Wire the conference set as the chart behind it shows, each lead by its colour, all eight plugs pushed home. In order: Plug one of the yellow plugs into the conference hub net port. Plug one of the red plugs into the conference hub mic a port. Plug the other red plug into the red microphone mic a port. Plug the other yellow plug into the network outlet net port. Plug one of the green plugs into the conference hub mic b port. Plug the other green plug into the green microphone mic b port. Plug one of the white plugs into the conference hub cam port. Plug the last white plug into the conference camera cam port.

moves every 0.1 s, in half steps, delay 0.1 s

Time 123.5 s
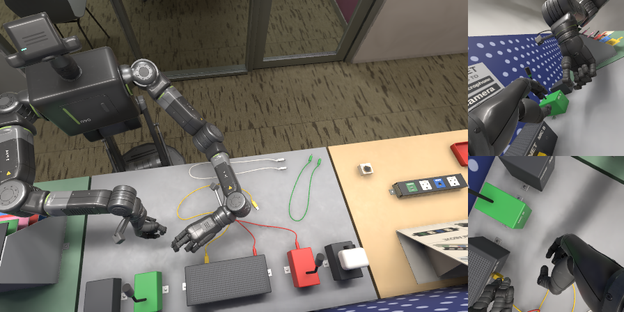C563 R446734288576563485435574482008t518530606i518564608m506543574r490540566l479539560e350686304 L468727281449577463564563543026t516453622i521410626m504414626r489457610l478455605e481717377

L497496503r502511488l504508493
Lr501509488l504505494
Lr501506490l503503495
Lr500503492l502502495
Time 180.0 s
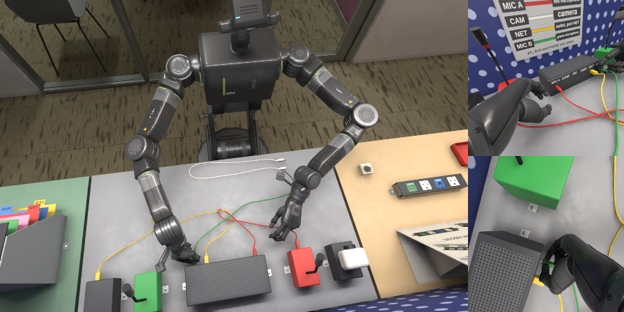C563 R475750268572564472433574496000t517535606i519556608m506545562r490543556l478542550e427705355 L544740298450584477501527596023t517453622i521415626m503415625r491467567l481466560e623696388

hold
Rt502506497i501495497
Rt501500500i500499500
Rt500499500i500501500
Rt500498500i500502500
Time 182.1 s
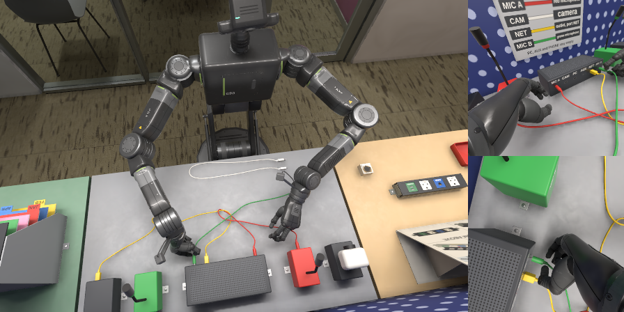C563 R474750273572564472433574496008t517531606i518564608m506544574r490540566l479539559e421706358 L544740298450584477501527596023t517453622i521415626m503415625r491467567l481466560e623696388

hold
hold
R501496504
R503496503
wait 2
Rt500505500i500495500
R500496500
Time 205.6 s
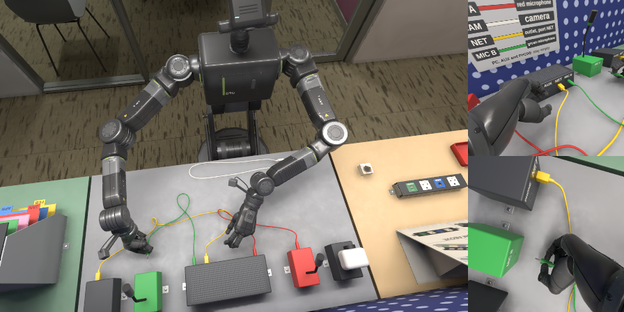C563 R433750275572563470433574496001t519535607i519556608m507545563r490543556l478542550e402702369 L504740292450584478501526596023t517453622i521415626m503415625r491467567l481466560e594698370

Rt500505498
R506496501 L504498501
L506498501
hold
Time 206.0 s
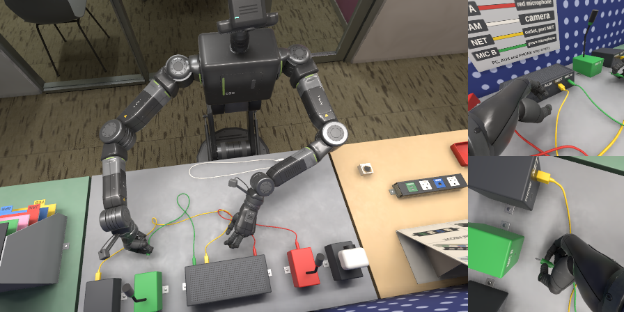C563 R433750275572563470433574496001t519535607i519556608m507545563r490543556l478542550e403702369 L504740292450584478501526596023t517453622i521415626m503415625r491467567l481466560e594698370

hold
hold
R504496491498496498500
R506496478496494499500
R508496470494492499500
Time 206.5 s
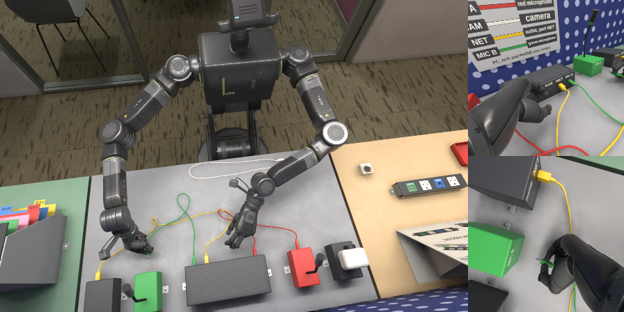C563 R433750274572563470433574496001t519535607i519556608m507545563r490543556l478542550e403702369 L504740291450584478501526596023t517453622i521415626m503415625r491467567l481466560e594698370

R507496468494492499500
R506496470494492499500
R504494472494492501500
R504494479496494501500
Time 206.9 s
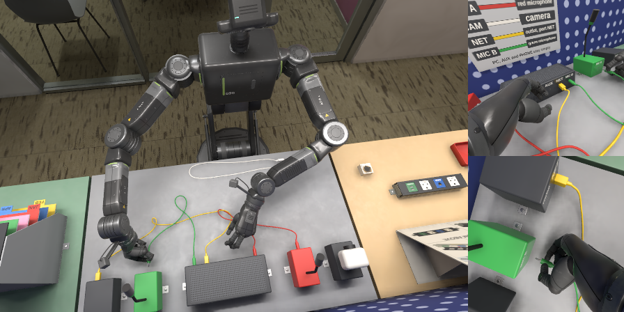C563 R435750268574561472435575489001t519535607i519556608m507545563r490543556l478542550e409702364 L504740291450584478501526596023t517453622i521415626m503415625r491467567l481466560e594698370

R503496487
R504498491
R505496493
R505496493
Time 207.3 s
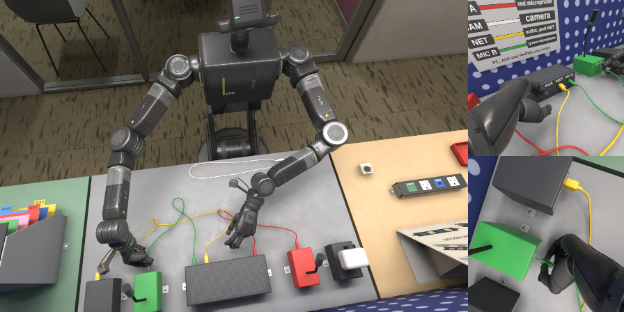C563 R435750264575560473435575486001t519535607i519556608m507545563r490543556l478542550e413701361 L504740291450584478501526596023t517453622i521415626m503415625r491467567l481466560e594698370

R503496493
R504496491
R504496491t501506496i501494497
R505496493t502508496i501493497
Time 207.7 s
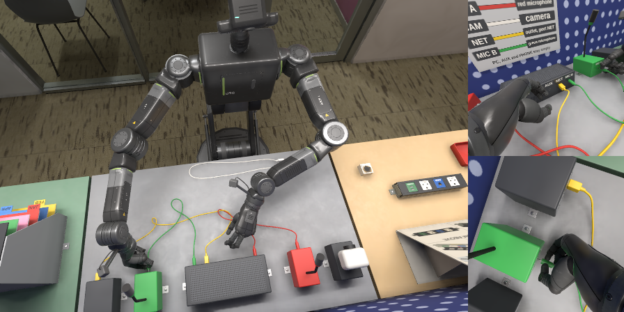C563 R435750263575561473435575486001t518535607i519556608m507545563r490543556l478542550e416700359 L504740291450584478501526596023t517453622i521415626m503415625r491467567l481466560e594698370

Rt502509496i501492496
Rt502509495i502491495
Rt502510495i502490495
Rt502511495
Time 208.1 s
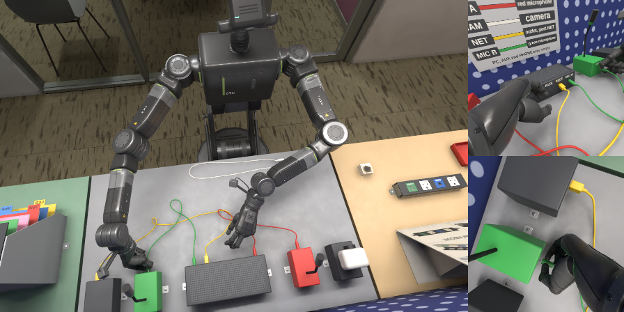C563 R435750262575561473435574486000t518535606i519556608m507545563r490543556l478542550e417700358 L504740291450584478501526596023t517453622i521415626m503415625r491467567l481466560e594698370

Rt501506497i501495497
Rt500499500i500499500
Ri500501500
Rt500498500i499502500
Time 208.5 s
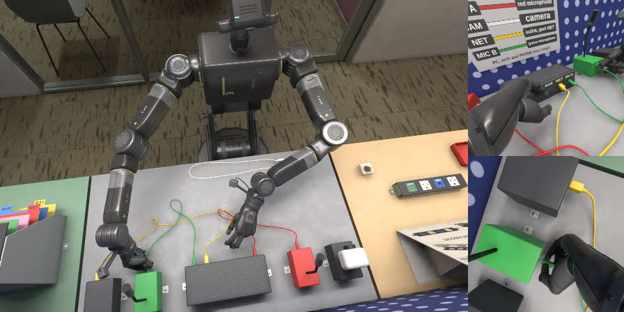C563 R435750262575561473435574486001t518535606i519556608m507545563r490543556l478542550e417700358 L504740291450584478501526596023t517453622i521415626m503415625r491467567l481466560e594698370

Rt501498500i500502500
Rt501497500i500503499
Rt500496500i499504500
Rt500499500m500500501r500499501l500500501
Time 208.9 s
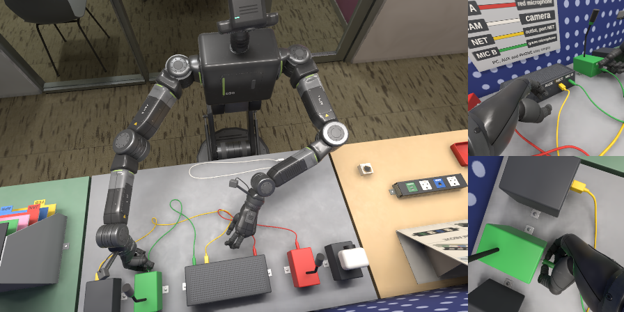C563 R436750261575561473435574486005t518532606i518559608m507545563r490543556l478542550e418700358 L504740291450584478501526596023t517453622i521415626m503415625r491467567l481466560e594698370

Rm500499505r500498504l500498503
Rt500501500i500501500m500498507l501497504
R500498508m500499508r500499507l500499504
R499498516m499500506r500499505l501499503
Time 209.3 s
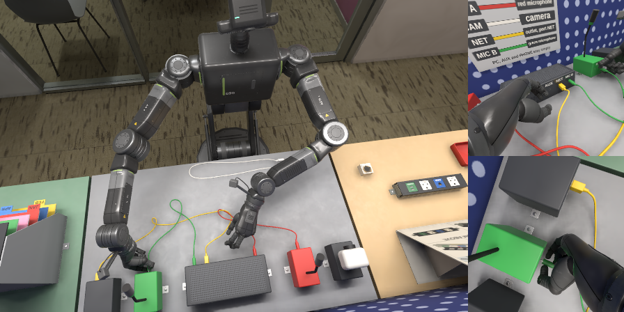C563 R436750261575561473435574486008t518531606i518562608m507544566r490541558l478541552e418700358 L504740291450584478501526596023t517453622i521415626m503415625r491467567l481466560e594698370

R499498523r500500504
R499496523m500500502r500500502l500500502
R499498523r500500502l500500502
R501498522m500500501
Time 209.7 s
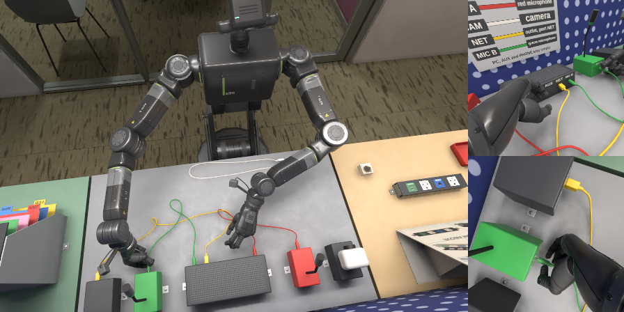C563 R435750264575561473435574486007t518531606i518563608m506543573r490541564l479539556e413701361 L504740291450584478501526596023t517453622i521415626m503415625r491467567l481466560e594698370

R502498518l501500502
Rr500500501
R501496504
Rl500500501
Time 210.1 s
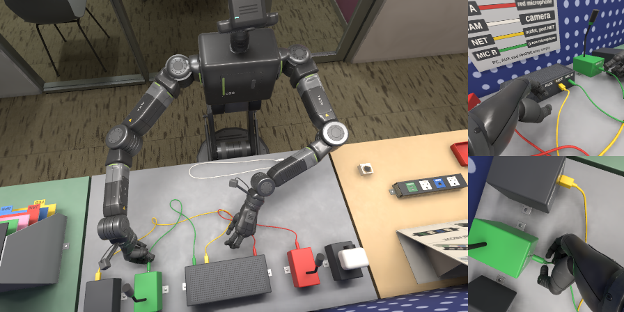C563 R435750267575561473435574486007t518531606i518563608m506543574r490540566l479539559e409702364 L504740291450584478501526596023t517453622i521415626m503415625r491467567l481466560e594698370

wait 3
R501496504
hold
hold
R500496502
hold
hold
Rt499503500i500497500
Rt499505500i500495500
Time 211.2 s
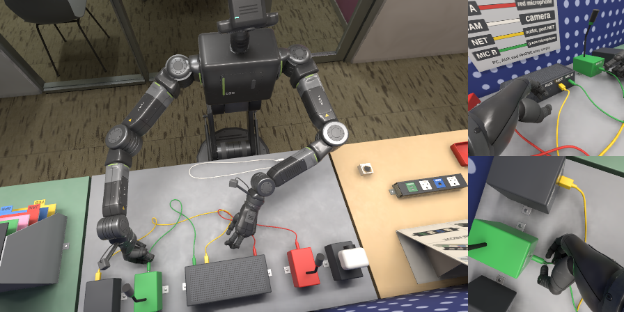C563 R435750267575561473435574486007t518531606i518563608m506543574r490540566l479539560e409702364 L504740291450584478501526596023t517453622i521415626m503415625r491467567l481466560e594698370

R502496502i501495500
Rt500503500i501495500
Ri501495500
Ri500495500
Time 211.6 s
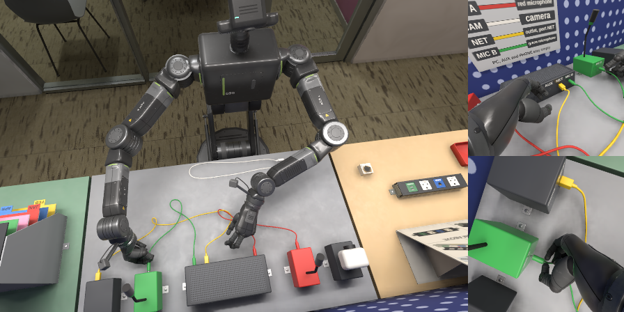C563 R435750267575561473435574486000t517536606i519557608m506543574r490540566l479539560e409702364 L504740291450584478501526596023t517453622i521415626m503415625r491467567l481466560e594698370

Rt500502500
Rt500500499i500498498
Rt501502498i501496497m500500497r500500497l500500498
Rl501500497
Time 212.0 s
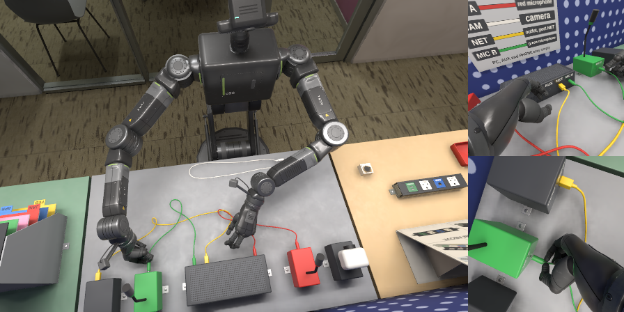C563 R435750267575561473435574486000t517536606i519555608m506543574r490540566l479539560e409702364 L504740291450584478501526596023t517453622i521415626m503415625r491467567l481466560e594698370

Rt501504498i501494497m500500497r500500497
Rm500500497r500500497l501501497
R502496500m500500497r500500497
Rm500500497r500500497l500500498
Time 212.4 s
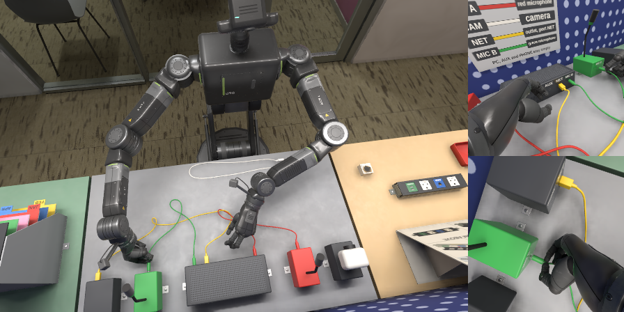C563 R435750267575561473435574486000t518536605i519553607m506543570r490540562l479540556e409702364 L504740291450584478501526596023t517453622i521415626m503415625r491467567l481466560e594698370

Rt500505498m500500497r500500497l500500498
R504496499t500506498i501494497m500500497l500500498
Rt501507497i502493496m500500497r500501497l500501498
R503496497t501508496i502491495m500500497l500501498
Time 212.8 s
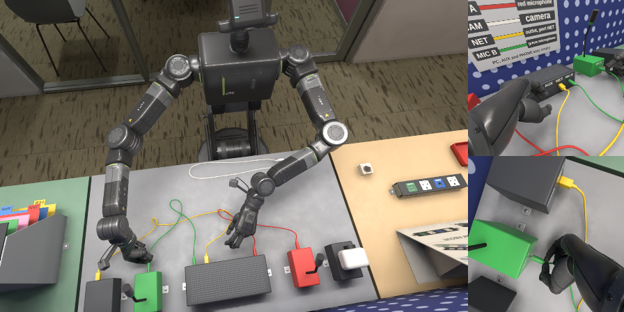C563 R434750267575561473435574486000t518537606i519553608m506543566r490540559l479540553e410702364 L504740291450584478501526596023t517453622i521415626m503415625r491467567l481466560e594698370

Rt501509495i502490494m500501498
R505494497t500511494i500489493r499501499l500501499
Rt501511494m500501499
Rr500501499
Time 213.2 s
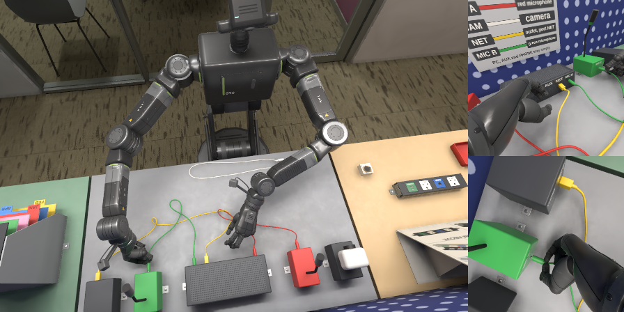C563 R434750267575561473435574487000t517537606i519553608m506544563r490541557l478541551e410702363 L504740291450584478501526596023t517453622i521415626m503415625r491467567l481466560e594698370

Rr500501499
R505494497
R505494495
R507494492
R508492490
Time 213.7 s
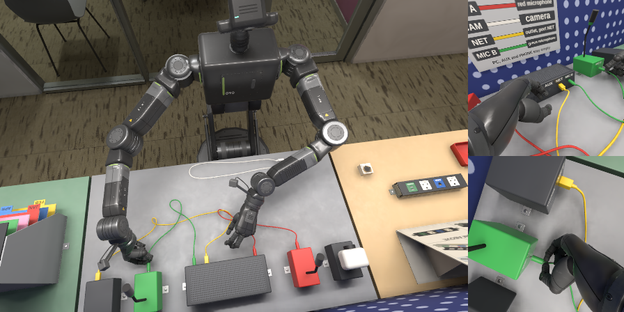C563 R434750267575561473435574487000t517537606i520553608m506545563r490542556l478542551e410702363 L504740292450584478501526596023t517453622i521415626m503415625r491467567l481466560e594698370

R508492488
R509492486
R509492486
R511490483
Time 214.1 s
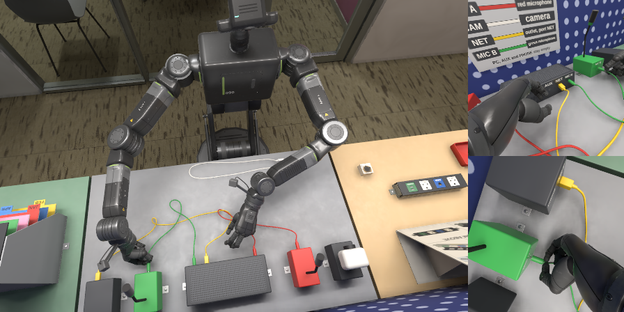C563 R434751267575561473434574487000t517537606i520553608m506545563r490542556l478542551e411701362 L504740292450584478501527596023t517453622i521415626m503415625r491467567l481466560e594698370

hold
R511490483
hold
hold
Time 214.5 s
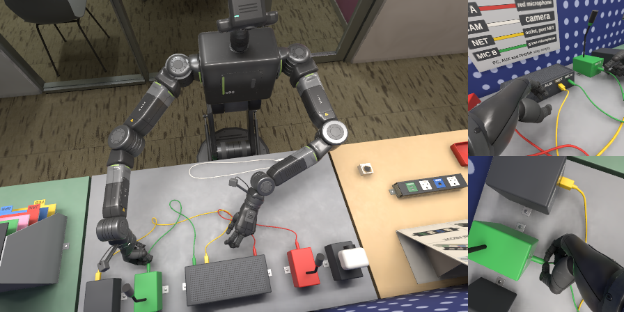C563 R434751267574561473434574487000t517537606i520553608m506545563r490542556l478542551e412701362 L504740292450584478501527596023t517453622i521415626m503415625r491467567l481466560e594698370

R510490481
R509492486
R507490486
hold
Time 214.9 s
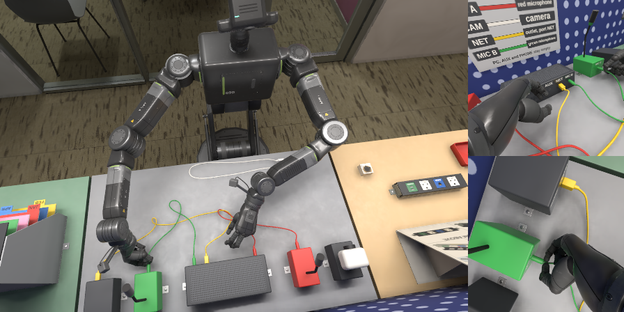C563 R435750266574561473434574487000t517537606i520553608m506545563r490542556l478542551e413701361 L504740292450584478501527596023t517453622i521415626m503415625r491467567l481466560e594698370

hold
R506492491
R505494497
R502494502
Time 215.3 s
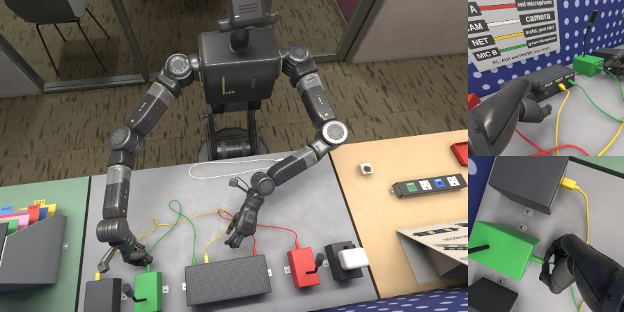C563 R435750266575561473434574487000t517537606i520553608m506545563r490542556l478542551e413701361 L504740292450584478501527596023t517453622i521415626m503415625r491467567l481466560e594698370

R501496506
hold
hold
Rt501508496i501492495r500501499
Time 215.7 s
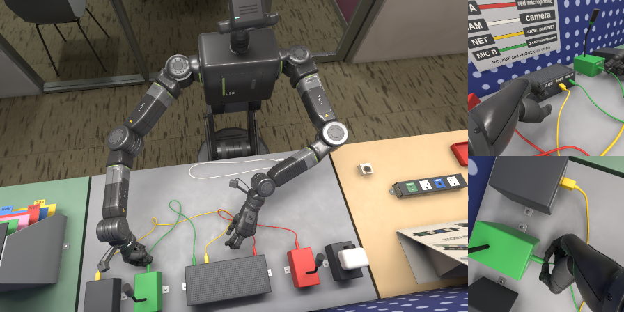C563 R435750266575561473435574486000t518537606i520553608m506545563r490542556l478542551e411701362 L505740291450584478501526596023t517453622i521415626m503415625r491467567l481466560e594698370

Rt501509496i501491495
Rt500510495i500490494r500501500
Rt500509495m500500501r500500501
Rt499503498i496497496m500499505r500500503l501499503
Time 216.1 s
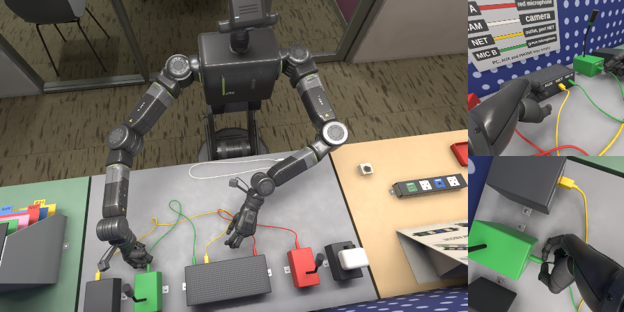C563 R434750267575561473435574487000t519536606i523553609m506545563r490543556l478542551e410702363 L504740292450584478501526596023t517453622i521415626m503415625r491467567l481466560e595698370

Rt500496501i497505498m500501507r500498507l501498507
Rt499494500i497510499m500499509r500497508l500498505
Rt500493501i498511500m500499507r500498506
Ri498506501r500499503l500500502
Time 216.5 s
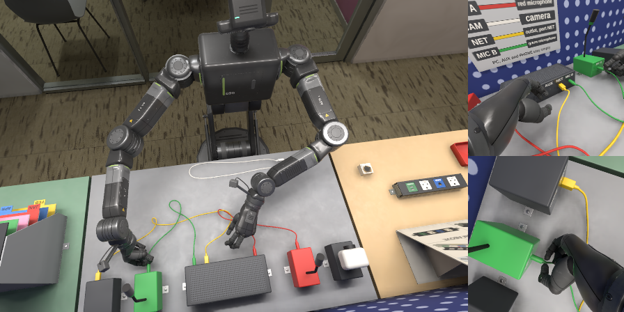C563 R435750266575561473435574486005t518533606i519560607m506544571r490540563l478540557e411701363 L504740291450584478501526596023t517453622i521415626m503415625r491467567l481466560e594698370

Rt500499500r500500502
hold
R499494504l500500501
R493490508
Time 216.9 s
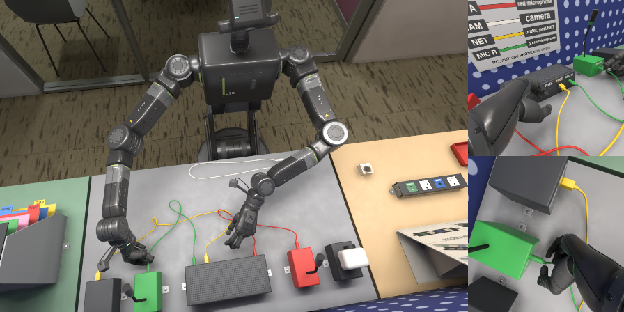C563 R434750266575561473435574486008t518530606i518564608m506543574r490540566l478540559e411701363 L504740291450584478501526596023t517453622i521415626m503415625r491467567l481466560e594698370

R483480514
R470472523
R463458537
R466444552
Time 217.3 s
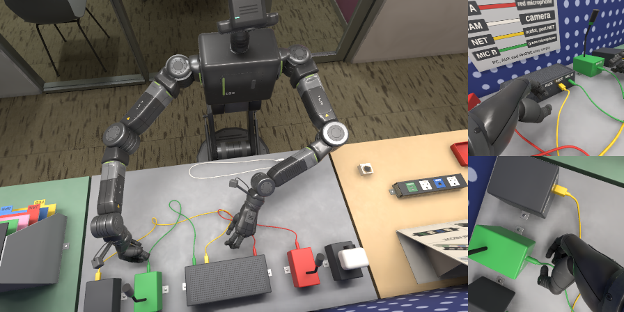C563 R431747268575561473435574486008t518530606i518564608m506543574r490540566l478540559e407700365 L504740291450584478501526596023t517453622i521415626m503415625r491467567l481466560e594698370

R476436558
R486440558
R495456544
R499476523
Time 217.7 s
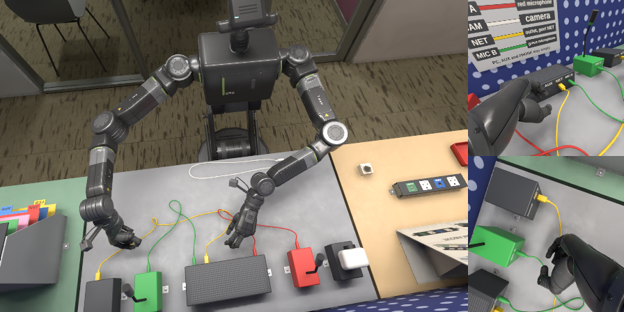C563 R425736279575561472434574486008t518530606i518564608m506543574r490540566l478540559e396697374 L504740291450584478501526596023t517453622i521415626m503415625r491467567l481466560e595698370

hold
hold
R502496502
Rt503504505i502496501m499496499r500497499l502498499
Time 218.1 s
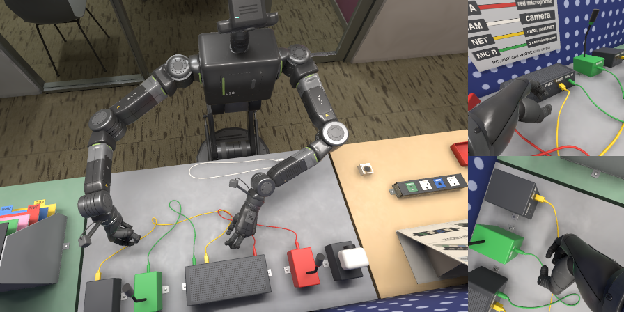C563 R425734281575561473435574486008t518530606i518564608m506543574r490540566l478540559e395696376 L504740291450584478501526596023t517453622i521415626m503415625r491467567l481466560e594698370

Rt502504505m499501504
Rt501504505i501498502m499501505r500497499l501498499
Rt500505504i501500502m500501505r500497499l501498500
Rt500506503i501501502m500502505r500497500
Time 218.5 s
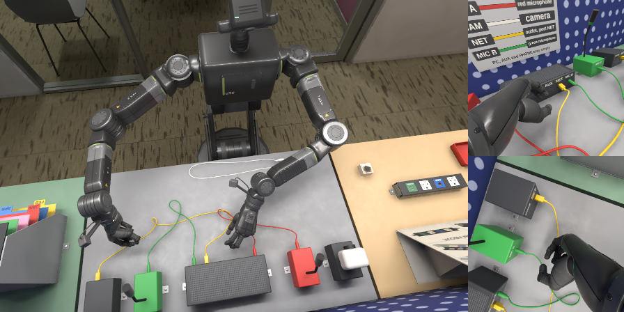C563 R425734281575561473435574486003t519534612i519561610m505543578r490537565l479537558e394696376 L504740291450584478501526596023t517453622i521415626m503415625r491467567l481466560e594698370

Rt500507502i501501502m500502505l501499501
Rt500507502i501502502m500502505r500498501l501499501
Rt500507501m500502505r500498501l501499502
Rt500507501i500502502m500503505
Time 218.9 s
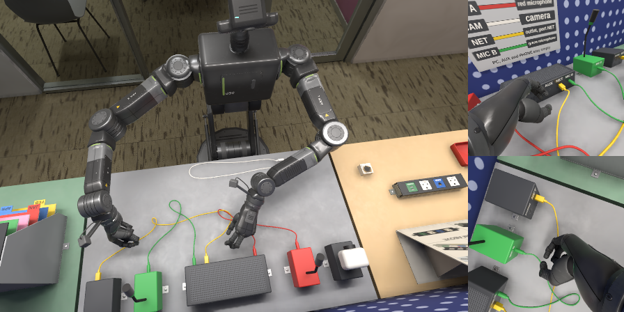C563 R425734281575561473435574486000t519542615i521563613m505545584r491534566l480535559e395696376 L504740291450584478501526596023t517453622i521415626m503415625r491467567l481466560e594698370

Rt500508500m500503505r500499501l501499501
Ri500502502m500503505
Rt500504501i500502502m500503505
Rm500504505
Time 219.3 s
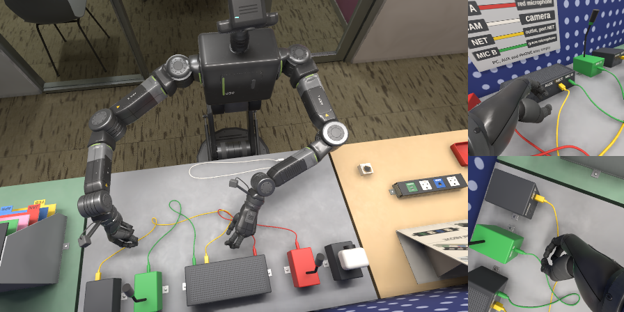C563 R425734281575561473435574486000t519550616i521565615m505548591r491533568l481534560e395696376 L504740291450584478501526596023t517453622i521415626m503415625r491467567l481466560e594698370

Rt499500502i500502502m499504505
R513496512498496502500t498497503i500504503m500509509
R534496525495490507500t498497503i500504503m500509509
R558498543490482512500t498497503i500504503m500510508
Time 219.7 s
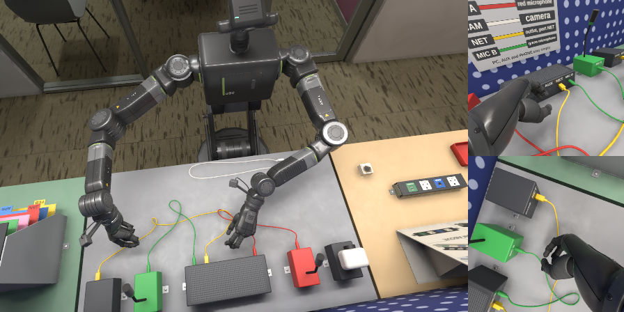C563 R426734282575561474434574485000t518550619i521569618m505556599r491533568l481534560e394696376 L504740291450584478501526596023t517453622i521415626m503415625r491467567l481466560e594698370

R577498555487478515500t499498502i500504503m500510507
R591498564483472516500t499497502i500504502m500508506
R596496567483470518500i500504503m500505505
R596498567483470518500i500504502m500503505
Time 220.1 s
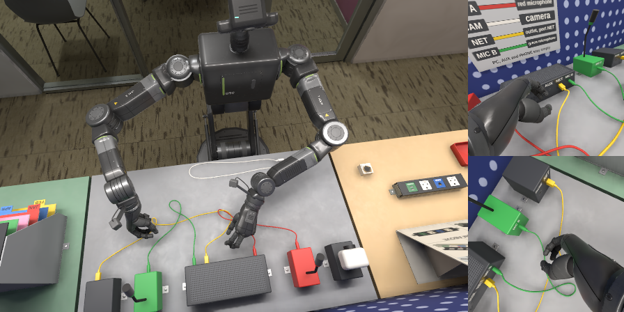C563 R441734292572566479431564467009t516546622i521574621m505567609r491533568l481534560e390696381 L504740291450584478501526596023t517453622i521415626m503415625r491467567l481466560e595698370

R596498566485472517500i500504502m500503505
R596498567485472517500i500505502m500503504
R594498568485470517500i500505502m500504504
R596498567483470518500i500504501m499504504
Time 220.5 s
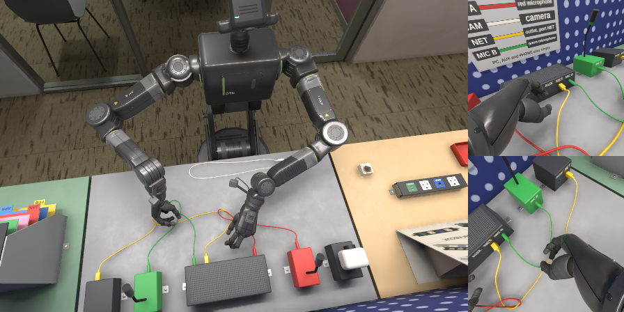C563 R460735306566573485432551448015t516545622i521580625m505571614r491533568l481534560e390697382 L504740291450584478501526596023t517453622i521415626m503415625r491467567l481466560e594698370

R597498569483470518500m499503504
R597498569483472518500m500503504
R596498567485472517500m500504504
R596498566486472519500m500504504
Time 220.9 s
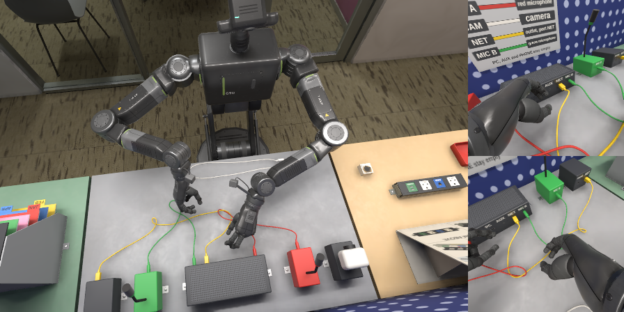C563 R478735319559580489438536430019t516545622i521583625m504576620r491533568l481534560e394700378 L504740291450584478501526596023t517453622i521415626m503415625r491467567l481466560e594698370

R596498567484470520500m500505503
R596498567483470518500m500505503e568512443
R597498569485470517500
R596498567485472517500
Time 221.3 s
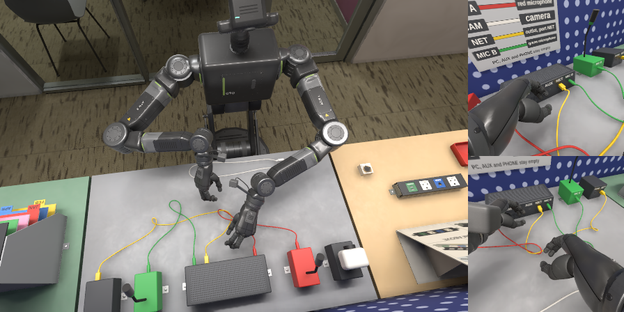C563 R496735332551586491450520416022t516545622i521583625m504582624r491533568l481534560e405703367 L504740291450584478501526596023t517453622i521415626m503415625r491467567l481466560e594698370

R597498569483472518500e602496440
R599500571483470518500e613466437
R597498569483470518500e622436439
R597500569486472519500e633420445
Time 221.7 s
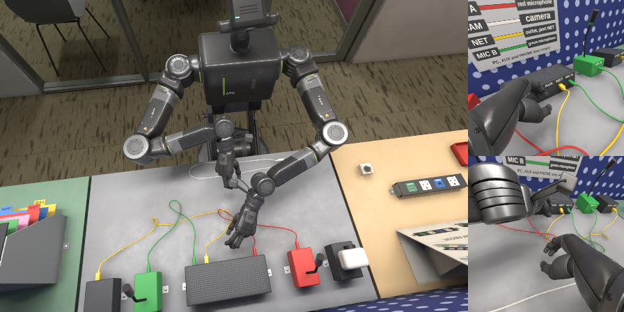C563 R514735345542590490466505406023t516545622i521583625m504583625r491533568l481534560e425702355 L504740291450584478501526596023t517453622i521415626m503415625r491467567l481466560e594698370

R595498570486472519500e645408459
R597498569484472520500e654402475
R595498570483470518500e654412496
R595500570483470518500e648440512
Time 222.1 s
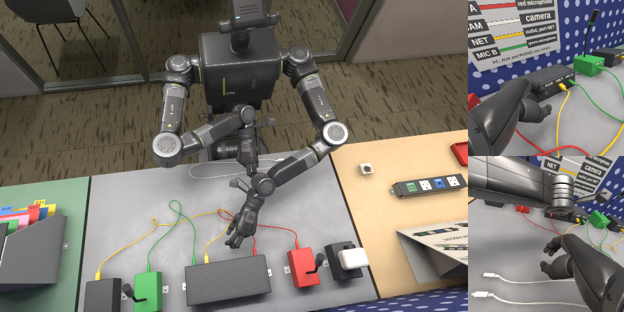C563 R533736358532594487485491402023t516545622i521583625m504583625r491533568l481534560e453685347 L505740291450584478501526596023t517453622i521415626m503415625r491467567l481466560e594698370

R593500570485472517500e631498521
R590506567485472517500e612550527
R587520565487474517500e599584534
R568536551488478513500e570592532
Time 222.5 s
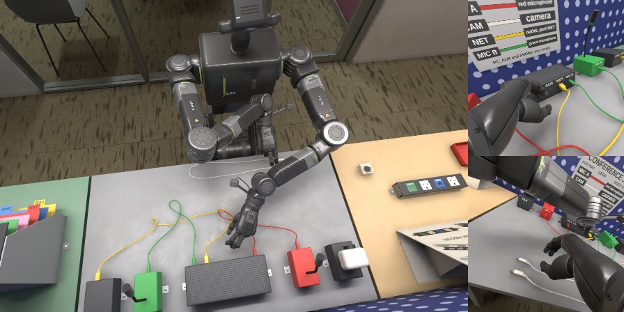C563 R551737371523596482506481402023t516545622i521583625m504583625r491533568l481534560e480682350 L505740291450584478501526596023t517453622i521415626m503415625r491467567l481466560e594698370

R537552529e530594524
R508548509e499576513
R496528501500500500500e491542506
hold
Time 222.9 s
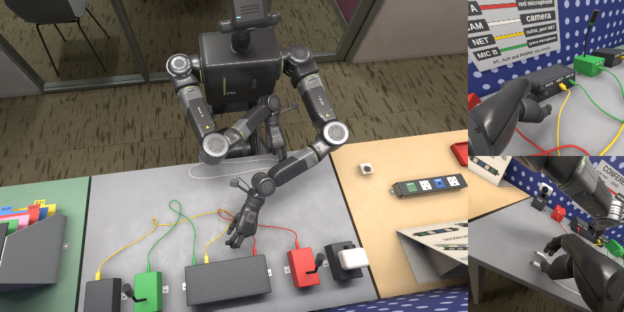C563 R558746376520596480514477404023t516545622i521583625m504583625r491533568l481534560e489699355 L505740291450584478501526596023t517453622i521415626m503415625r491467567l481466560e594698370

hold
hold
hold
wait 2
R496498501
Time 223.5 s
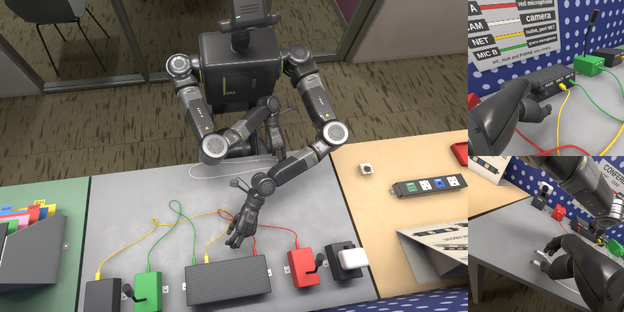C563 R557746376520596480514477404023t516545622i521583625m504583625r491533568l481534560e488701356 L505740291450584478501526596023t517453622i521415626m503415625r491467567l481466560e594698370

hold
hold
hold
R500518502500502498500e497528507
R500536502500506498500e497552513
